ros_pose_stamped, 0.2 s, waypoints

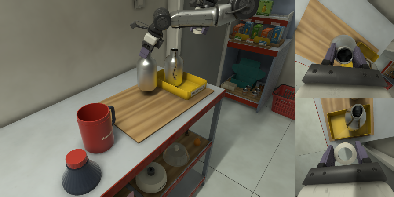R 251 78 290, 43 18 -88, 38 -93 0, 56. L 549 101 230, 32 -30 -90, -68 -73 0, 46. Base. Camera 885 964 576, -31 -78 -54, -92 38 -2
right_pose: {position: {x: 0.2507, y: 0.0782, z: 0.2905}, orientation: {x: -0.953, y: -0.186, z: -0.236, w: 0.047}}
right_gripper: {position: 0.0556}
left_pose: {position: {x: 0.5489, y: 0.1011, z: 0.2302}, orientation: {x: 0.906, y: -0.356, z: 0.212, w: 0.084}}
left_gripper: {position: 0.0458}
base: {forward: 0.0000, left: 0.0000, turn_left: 0.000}

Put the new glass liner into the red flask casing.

right_pose: {position: {x: 0.2509, y: 0.0791, z: 0.2897}, orientation: {x: -0.951, y: -0.192, z: -0.236, w: 0.047}}
right_gripper: {position: 0.0520}
left_pose: {position: {x: 0.5306, y: 0.1077, z: 0.3157}, orientation: {x: 0.905, y: -0.356, z: 0.217, w: 0.083}}
left_gripper: {position: 0.0408}
base: {forward: 0.0006, left: 0.0006, turn_left: 0.000}
